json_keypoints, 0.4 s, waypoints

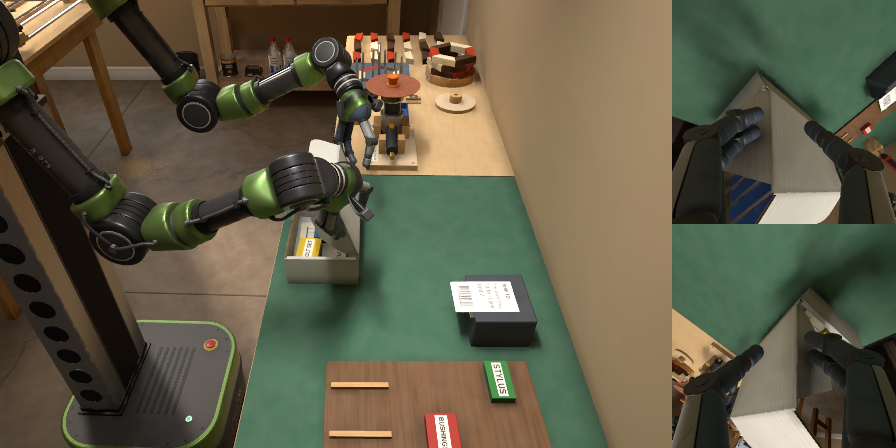R 633 -137 169, 11 40 -91, -69 -63 -36, 46, tips 0 -31 145, 12 30 147, -12 33 147. L 644 73 169, 7 -41 -91, 63 -69 36, 46, tips 0 31 146, 12 -30 147, -12 -34 147. Base. Camera 673 -935 813, -6 77 -64, 100 6 -3
{"right": {"points": [620.2, -184.4, 278.0, 656.0, -115.9, 180.4, 610.2, -157.3, 156.9], "thumb": [0.0, -31.4, 145.3], "index": [11.5, 30.5, 146.8], "middle": [-11.5, 33.2, 146.7]}, "left": {"points": [635.4, 121.2, 277.9, 665.2, 49.7, 180.4, 623.3, 95.3, 156.7], "thumb": [0.0, 31.5, 145.6], "index": [11.5, -30.3, 146.6], "middle": [-11.5, -33.6, 147.0]}, "base": [0.0, 0.0, 0.000]}

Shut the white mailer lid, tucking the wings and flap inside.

{"right": {"points": [575.7, -178.7, 257.2, 629.3, -113.9, 165.8, 586.0, -151.2, 136.5], "thumb": [0.0, -31.7, 145.3], "index": [11.5, 30.8, 146.9], "middle": [-11.5, 28.2, 146.7]}, "left": {"points": [590.4, 121.3, 256.6, 638.7, 51.8, 165.6, 599.0, 93.1, 135.9], "thumb": [0.0, 31.5, 145.4], "index": [11.5, -30.7, 146.6], "middle": [-11.5, -28.6, 146.0]}, "base": [-0.2, 0.0, 0.000]}
